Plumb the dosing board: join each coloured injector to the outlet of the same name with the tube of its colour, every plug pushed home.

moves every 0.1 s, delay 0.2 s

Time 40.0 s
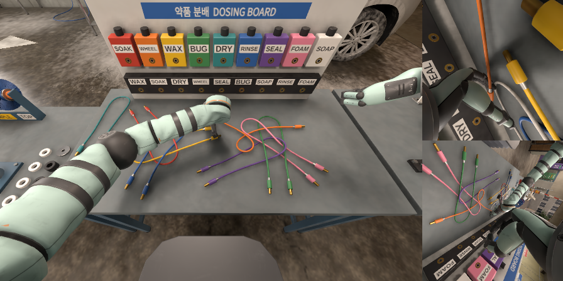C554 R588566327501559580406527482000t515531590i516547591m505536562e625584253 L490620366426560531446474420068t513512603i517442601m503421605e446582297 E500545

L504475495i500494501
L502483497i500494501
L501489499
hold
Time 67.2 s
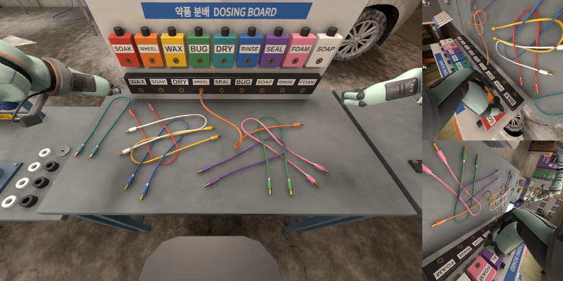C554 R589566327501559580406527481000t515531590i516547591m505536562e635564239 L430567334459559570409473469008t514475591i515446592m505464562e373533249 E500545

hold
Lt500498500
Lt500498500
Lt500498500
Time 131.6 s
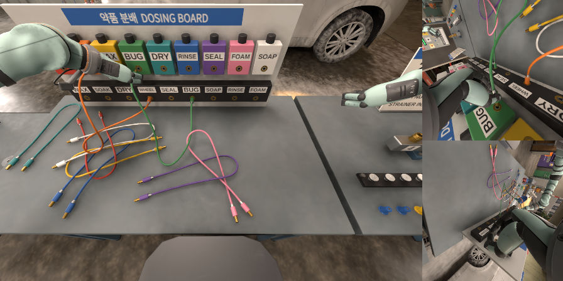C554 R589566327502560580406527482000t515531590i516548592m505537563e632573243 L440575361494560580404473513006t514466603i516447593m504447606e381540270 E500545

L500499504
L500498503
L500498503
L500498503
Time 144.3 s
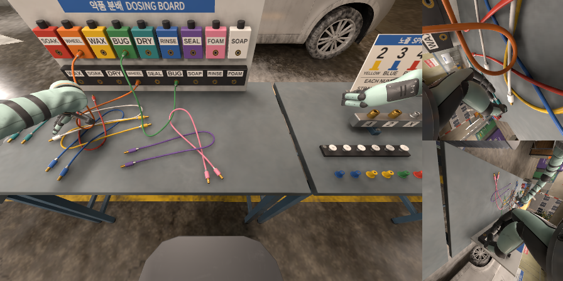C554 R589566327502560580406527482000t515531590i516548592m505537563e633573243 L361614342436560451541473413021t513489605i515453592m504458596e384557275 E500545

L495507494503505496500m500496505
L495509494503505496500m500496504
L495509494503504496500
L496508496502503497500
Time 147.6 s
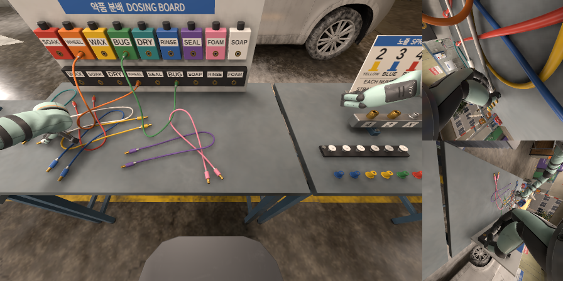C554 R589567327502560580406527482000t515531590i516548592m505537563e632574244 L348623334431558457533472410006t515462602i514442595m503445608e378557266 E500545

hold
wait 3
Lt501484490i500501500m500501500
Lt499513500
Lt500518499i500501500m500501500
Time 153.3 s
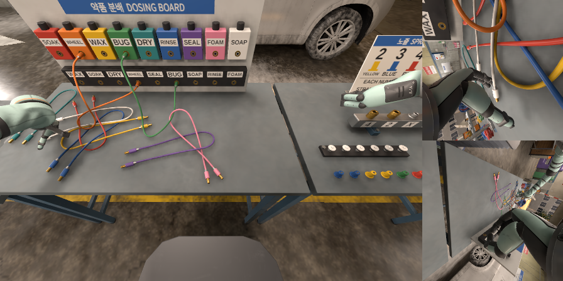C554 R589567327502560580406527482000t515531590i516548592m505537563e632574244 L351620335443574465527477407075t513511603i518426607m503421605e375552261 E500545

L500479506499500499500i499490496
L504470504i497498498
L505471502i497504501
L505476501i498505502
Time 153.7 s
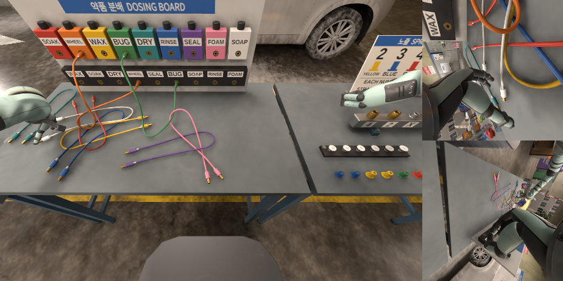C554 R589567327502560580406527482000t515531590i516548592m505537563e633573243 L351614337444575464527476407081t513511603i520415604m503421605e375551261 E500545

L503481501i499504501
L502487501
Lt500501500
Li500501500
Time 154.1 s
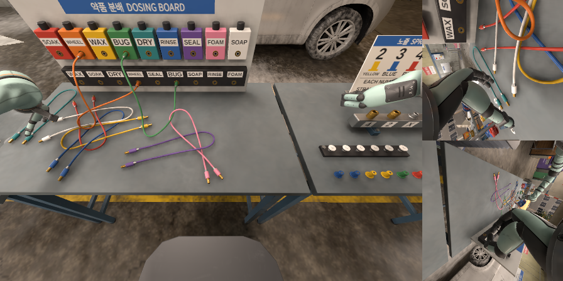C554 R589567327502560580406527482000t515531590i516548592m505537563e632573244 L352605338444575464527476407078t513511603i518420605m503421605e375547261 E500545

L500498499
hold
Lt500491502i495500497m500521494
L503501501t500489500i495503493m501542466
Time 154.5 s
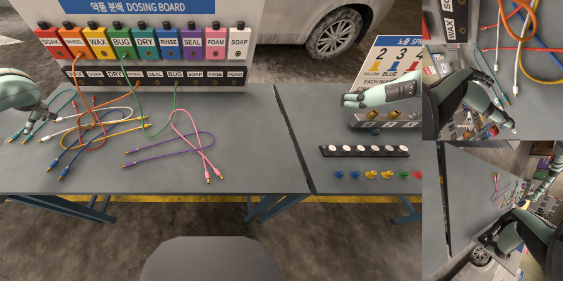C554 R589567327502560580406527482000t515531590i516548592m505537563e633573244 L352604338444575464527476407079t513512603i518421605m503421605e375546261 E500545

L505504503t500490499m502537458
L503510503499497502500t500493495i499503494
L500516500499493504500t500495494i500504494
L498516499500494504500t500495494i500505494
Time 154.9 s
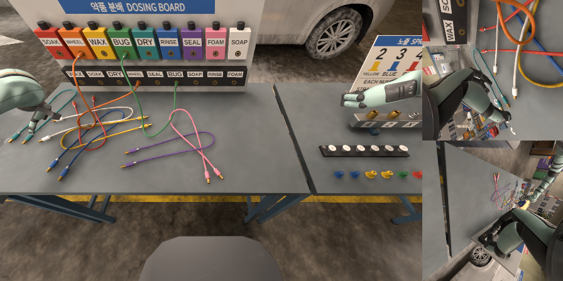C554 R589567327502560580406527482000t515531590i516548592m505537563e633574244 L354605340444574464528475407045t513501603i513425598m505463569e376547262 E500545

L498513498500496502500t500495493i500505496
L498509498t500495494i500504498
L498505498t500496495i500504499
L499502498t500496497i500505500
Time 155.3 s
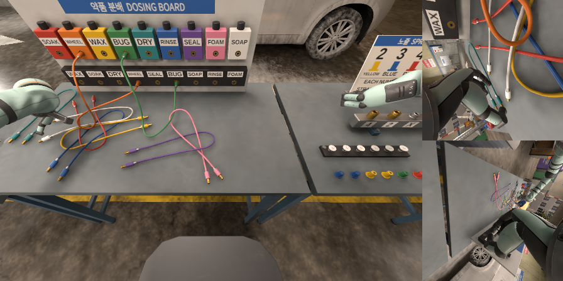C554 R589567327502560580406527482000t515531590i516548592m505537563e633573243 L353613339444571458536476410034t513494595i513431592m505464562e378552266 E500545

Lt500495498i500505500
L501499499t500495499i501505500
Lt500494500i500505500
Li501505500
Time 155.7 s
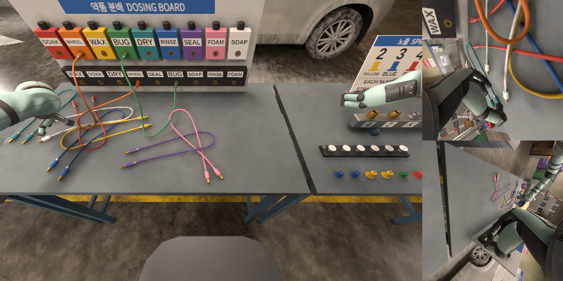C554 R589567327502560580406527482000t515531590i516548592m505537563e633573244 L352614339444571458536476410027t513489591i513436592m505464562e378553266 E500545

Li501505500
Lt501498500i501505500
Lt501497500i501505500
Lt500496500i500505500
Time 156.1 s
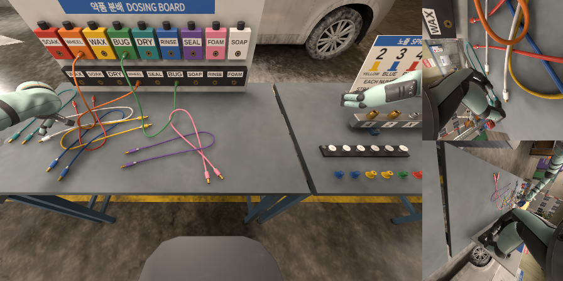C554 R589567327502560580406527482000t515531590i516548592m505537563e633573244 L353614339444571458536476410018t513483591i515443592m505464562e378553266 E500545

Lt500495500i500505500
Lt500495500i500505500
Lt501496500
Lt501496500
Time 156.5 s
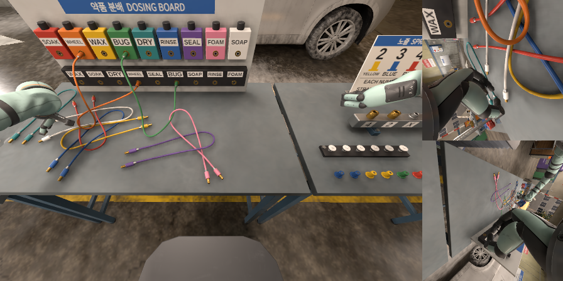C554 R589567327502560580406527482000t515531590i516548592m505537563e633573243 L353614339444571458536476410010t514479591i515449592m505464562e378553266 E500545

Lt500496500
Lt500496500i500501500
Lt500496499
Lt500496499
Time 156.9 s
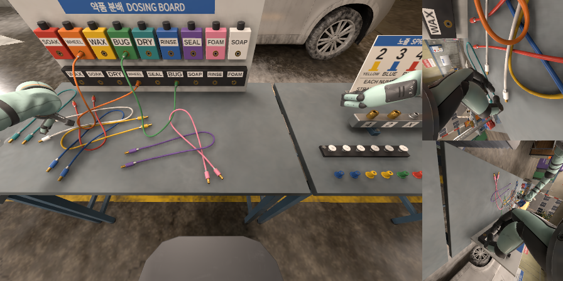C554 R589567327502560580406527482000t515531590i516548592m505537563e633573244 L353614339444571458536476410004t514474591i515452592m505464562e378553266 E500545

Lt500498499i500503499
Lt499511510m499504505
Lm499499509
Lt499511509i500501499m499496511
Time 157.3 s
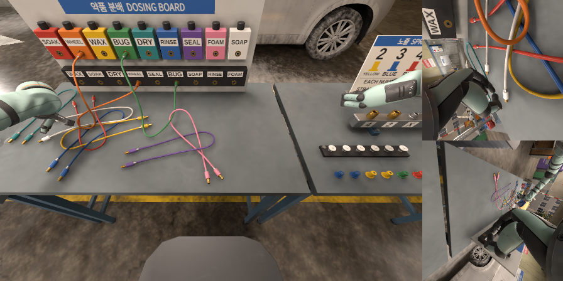C554 R589567327502560580406527482000t515531590i516548592m505537563e633573243 L353614339444571458536476410000t515470590i515453592m505464562e378553266 E500545

Lt499507505m500495511
Lt499506503m500498509
Lt499505503m500499508
Lt500504502m500499507
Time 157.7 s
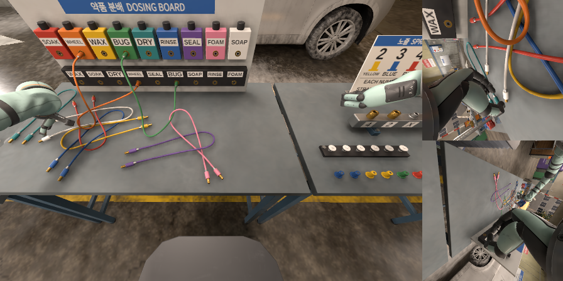C554 R589567327502560580406527482000t515531590i516548592m505537563e633573244 L353614339444571458536476410012t513483602i516454591m505463574e378553266 E500545

Lm500499507
Lm499499507
Lm499499507
Lm500498507
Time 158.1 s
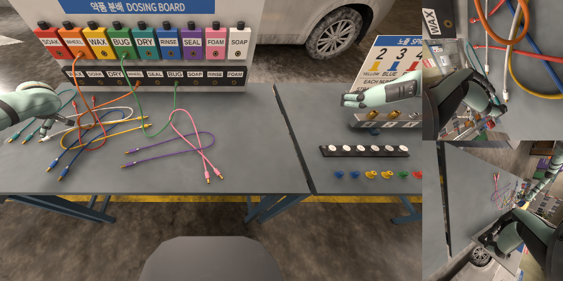C554 R589567327502560580406527482000t515531590i516548592m505537563e633573244 L353614339444571458536476410019t513489605i516455590m505461585e378553266 E500545

Lm500497507
Lm500497506
L499499499m500497506
L498501500500502500500m500496506
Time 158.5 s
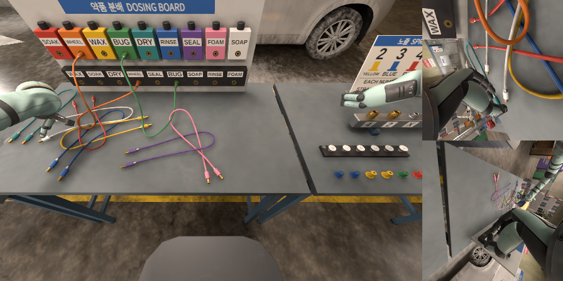C554 R589567327502560580406527482000t515531590i516548592m505537563e633573243 L353614339444571458536476410020t513489605i516455590m504459595e378553266 E500545

L496504501501504500500m500496506
L494507500501505500500m500495505
L494509499501506500500m500497504
L494510499501507500500m500498502
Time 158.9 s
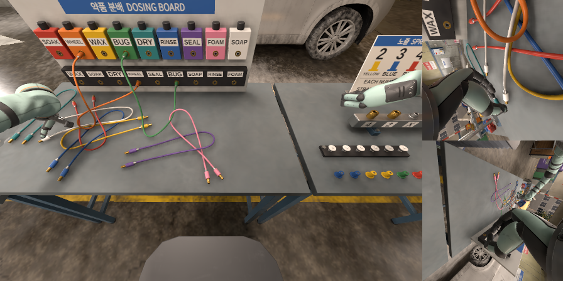C554 R589567327502560580406527482000t515531590i516548592m505537563e632573243 L351615340443572460533476409022t513489605i516455590m504454602e378553266 E500545

L495509498501506499500
L496508497
L497506497500501500500
L498504498
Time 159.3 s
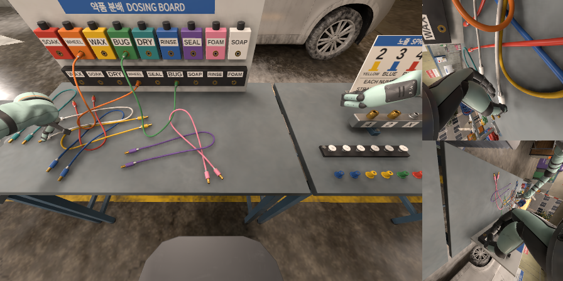C554 R589567327502560580406527482000t515531590i516548592m505537563e633573244 L349621340440572467524477406024t513489605i516455590m503451605e377555264 E500545

hold
L500500499
hold
hold
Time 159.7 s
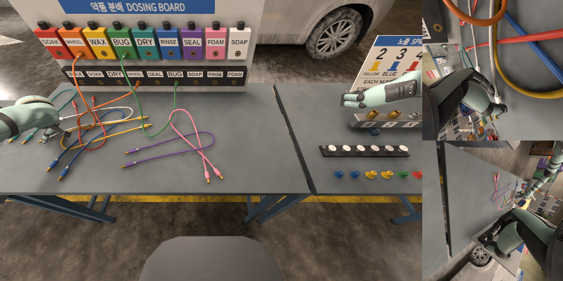C554 R589567327502560580406527482000t515531590i516548592m505537563e633573244 L348623339439572467524477406024t513489605i516455590m503451605e377556263 E500545

hold
Lt500483500
Lt500482500
hold
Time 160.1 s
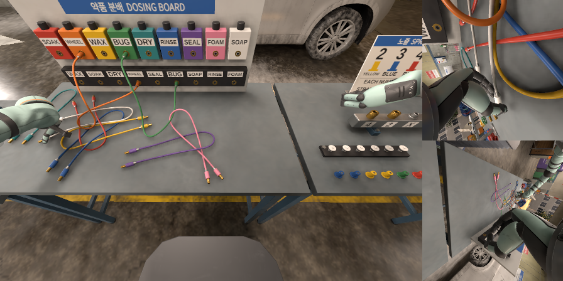C554 R589567327502560580406527482000t515531590i516548592m505537563e633573244 L348623339439572467524477406024t513489605i516455590m503451605e377556264 E500545

Lt500492499
Lt500491499
Lt500489497
Lt501487497
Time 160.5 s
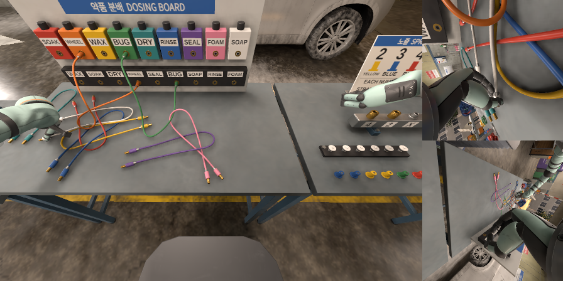C554 R589567327502560580406527482000t515531590i516548592m505537563e633574244 L348623339439572467524477406009t512474605i516454591m503451605e377556264 E500545

Lt502487495
Lm500502499
Lt503488495m500503499
hold
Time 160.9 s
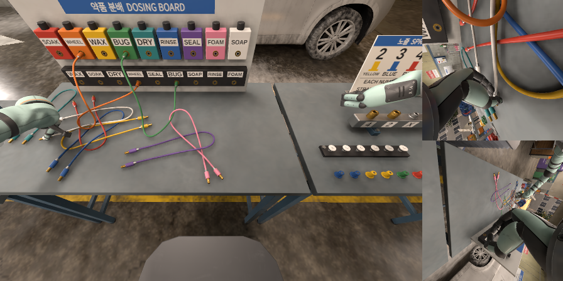C554 R589567327502560580406527482000t515531590i516548592m505537563e632574244 L348623339439572467524477406008t512471605i515452591m503450606e376556264 E500545

hold
L501500499498500504500
L501501499496500508500
L501502500495500510500
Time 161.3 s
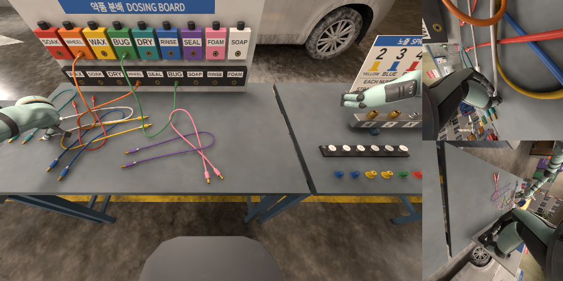C554 R589567327502560580406527482000t515531590i516548592m505537563e632574244 L348623339439572467524477406008t513471604i515452591m503450606e377556264 E500545

L501502500495500510500
L501501499497500506500
hold
hold
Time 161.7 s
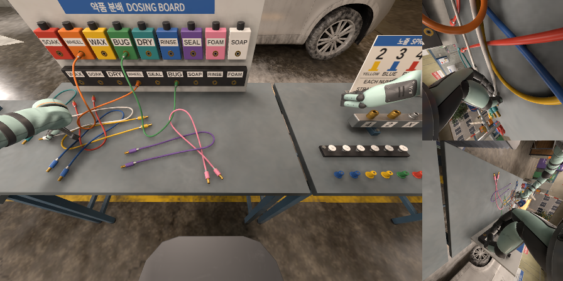C554 R589567327502560580406527482000t515531590i516548592m505537563e632573244 L348623340430560462527474407008t513471604i515452591m503450606e379559267 E500545

Lt500493499m501501500
Lt503482494m501502499
Lm501503499
Lt503482494m501504498
Lt502483494m500505498
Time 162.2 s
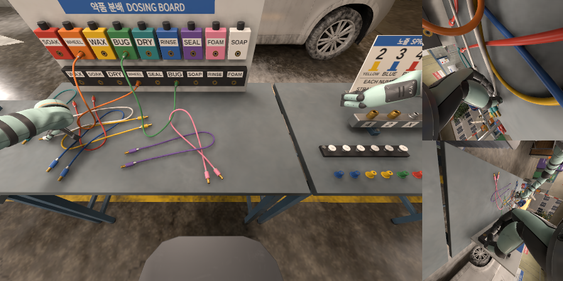C554 R589567327502560580406527482000t515531590i516548592m505537563e632574244 L348623339429559462528474408008t513471604i515452591m504450606e379559268 E500545

Lm500506497
Lm500507497
hold
hold
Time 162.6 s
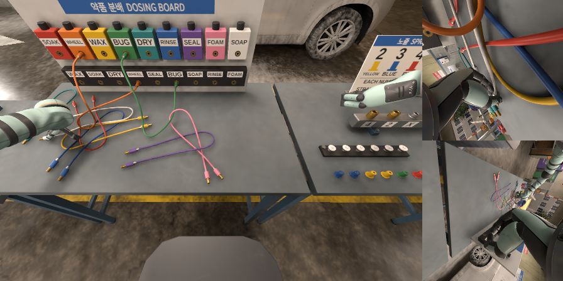C554 R589567327502560580406527482000t515531590i516548592m505537563e632574244 L348623339429559462528474408007t513470605i515451591m503450606e379559268 E500545

Lt500506500i500501500m500501500
Lt500509499i500501500m501502500
Lt500510499i500499500
Li500499500m501503499
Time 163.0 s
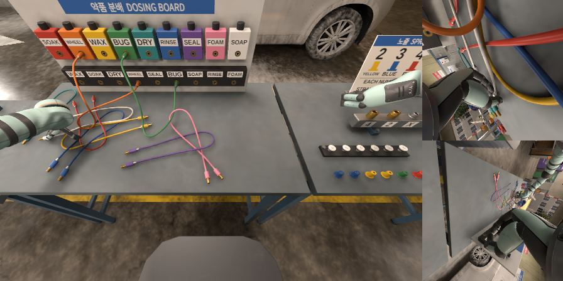C554 R589567327502560580406527482000t515531590i516548592m505537563e632574244 L348624339429560462528474408009t513473605i515452591m503450605e379559268 E500545

L500498499500500500500t500499500m500501500
Lt500494501m500499500
Lt500493501m500499500
hold
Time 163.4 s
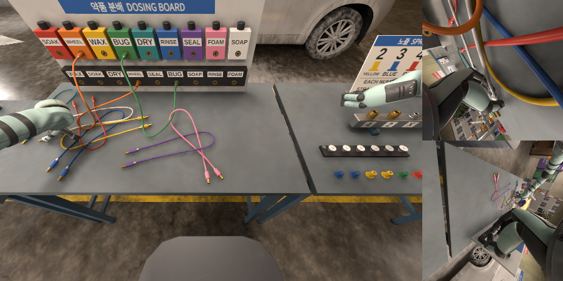C554 R589567327502560580406527482000t515531590i516548592m505537563e633573243 L348624339429560462528473408014t513479604i516452591m504452605e379559267 E500545

hold
Lt501496499
L500499499t501495499
L500500499t501494498m500502499
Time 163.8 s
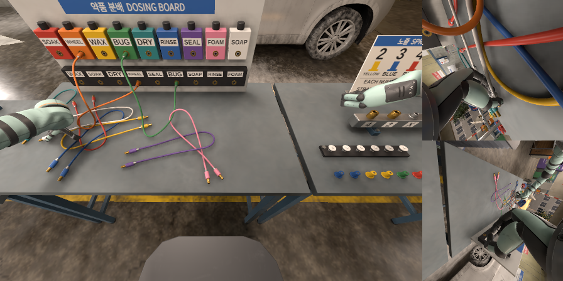C554 R589567327502560580406527482000t515531590i516548592m505537563e632573244 L348624339429560462528473408011t513474605i516451591m504451605e379559268 E500545

Lt500494498
L500500499m500503499
Lt499495499
L500500499t499496499m500503499
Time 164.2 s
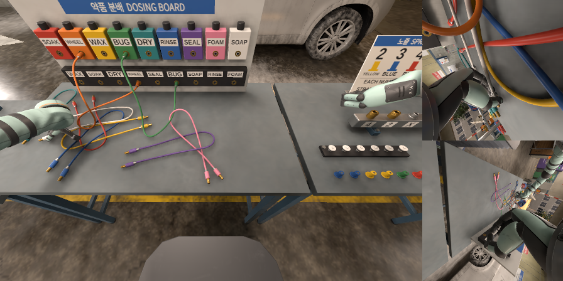C554 R589567327502560580406527482000t515531590i516548592m505537563e632573244 L348624339429560462528473408009t513472604i516451591m503451605e379559268 E500545

Lm500504499
hold
L500500499500500499500
L500498499501500495500e499495500
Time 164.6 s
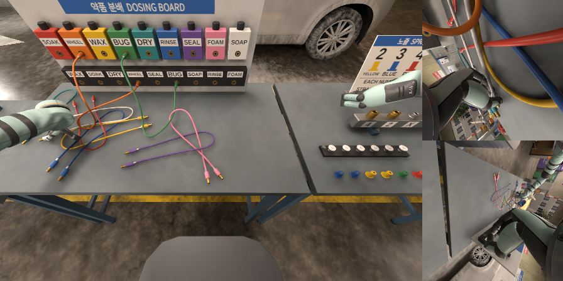C554 R589567327502560580406527482000t515531590i516548592m505537563e632574244 L348624340429560462528474408009t513472604i515451591m503451605e379560268 E500545

L499497498502500491500
L499497498503500489500t500501500m501500500
L499496499503500489500m501499499
L499497499502500493500m502499499
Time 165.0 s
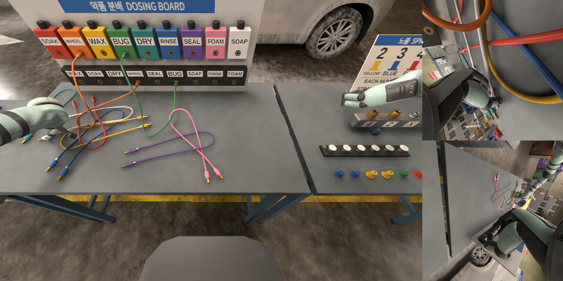C554 R589567327502560580406527482000t515531590i516548592m505537563e632573243 L348624339435567463525473407009t513472604i515451591m503451606e378557266 E500545

Lt501499500
Lt501497500
L500498499t501496500m500501500
Lt500496500m499502501
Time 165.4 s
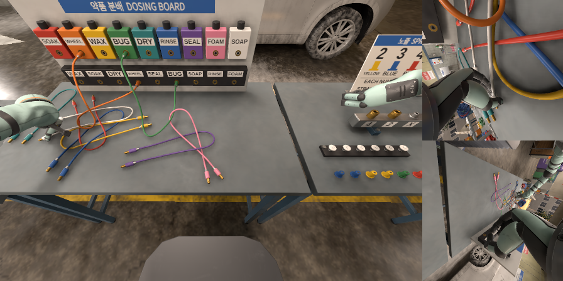C554 R589566327502560580406527482000t515531590i516548592m505537563e633573244 L348624339441573465523473406011t513474605i516451591m504450605e377556265 E500545

L500497498t500496499m498503501
Lt499497499
L500497499t498497498m499504499
Lt498498498m501503498
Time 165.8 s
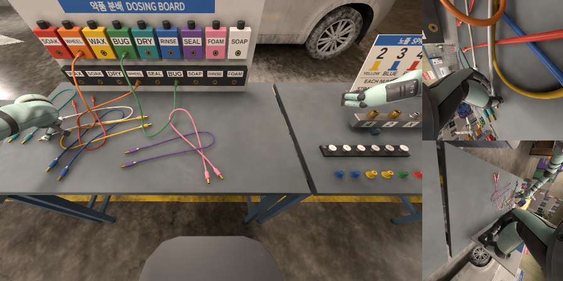C554 R589566327502560580406527482000t515531590i516548592m505537563e633573243 L348623339441573465523473406009t513472605i516451591m503451606e377555264 E500545

hold
hold
Lt502485497m502499499
Lt503483496m502498499
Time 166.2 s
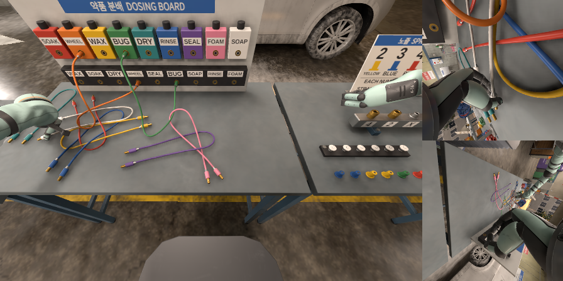C554 R589566327502560580406527482000t515531590i516548592m505537563e633573243 L348623339441573465523473406009t512473604i515451591m503452605e377555264 E500545

hold
Lt501489497m501502498
Lt499491497m500506498
Lt498491497m500509498
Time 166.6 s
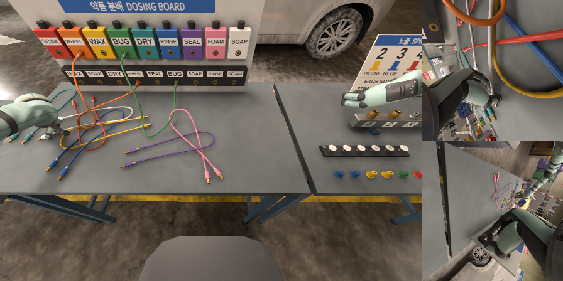C554 R589566327502560580406527482000t515531590i516548592m505537563e633573243 L348623339441573465523473406007t514467604i516449592m504447606e377555264 E500545

Lm499512497
hold
Lt500491497m500502499
Lm502502498
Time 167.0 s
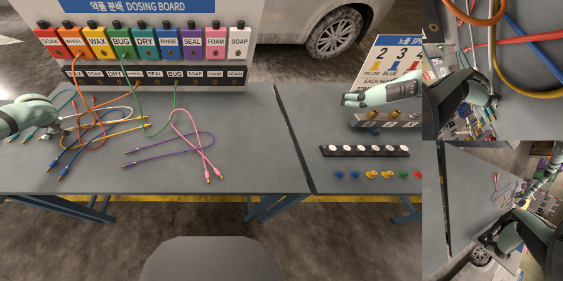C554 R589566327502560580406527482000t515531590i516548592m505537563e633573243 L348623339441573465523473406006t514468604i515450592m503450606e377555264 E500545

Lt499490497
Lt498490497m502504497
Lt498492498m502506497
Lt501481491m501508496
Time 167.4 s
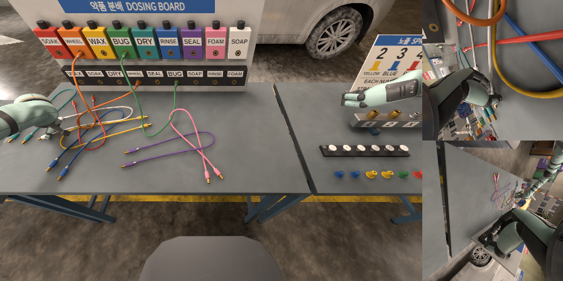C554 R589566327502560580406527482000t515531590i516548592m505537563e633573243 L348623339441573465523473406006t514468604i515449592m504449606e377555264 E500545

Lm500510496
Lm499512496
Lt499483492m499514496
Lt498483492m500515495
